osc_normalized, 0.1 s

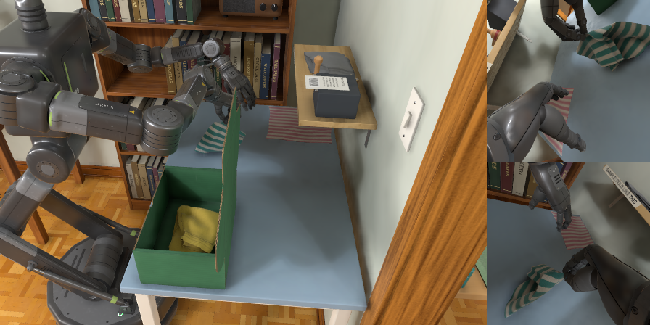R 473 165 891, 0 0 -100, 80 60 0, 0, tips 15 48 121, 21 57 126, 4 55 123, -13 52 122, -28 53 109. L 516 353 863, 23 12 -96, -59 81 -4, 96, tips 15 12 123, 21 -104 125, 4 -106 125, -13 -107 122, -28 -104 102. Base. Camera 526 -984 1623, 1 78 -62, 100 0 1

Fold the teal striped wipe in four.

[0.024, -0.016, -0.003, 0.002, 0.002, -0.076, 1.00, 0.000, 0.000, 0.000, 0.000, 0.000, 0.000, 0.000, 0.000, 0.000, 0.000, 0.000, 0.000, 0.000, 0.000, 0.000, 0.000, 0.000, 0.000, 0.000, 0.000, 0.000, -1.00, 0.000, 0.000, 0.000, 0.000, 0.000, 0.000, 0.000, 0.000, 0.000, 0.000, 0.000, 0.000, 0.000, 0.000, 0.000, 0.000, 0.000, 0.000]
